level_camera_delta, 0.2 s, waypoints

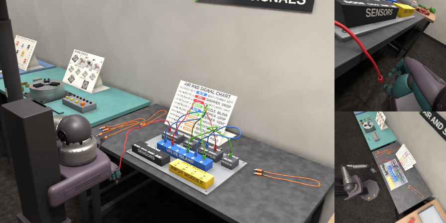R -255 1005 1432, 13 95 27, 90 0 -45, 13, tips 15 27 124, 15 67 126, 6 43 74, -10 40 66, -21 39 59. Base. Camera 1726, 1 40 92, 100 -2 0

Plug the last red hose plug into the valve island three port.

R503506505501500498499t500500500i500500500m500500500r500500500l499500500
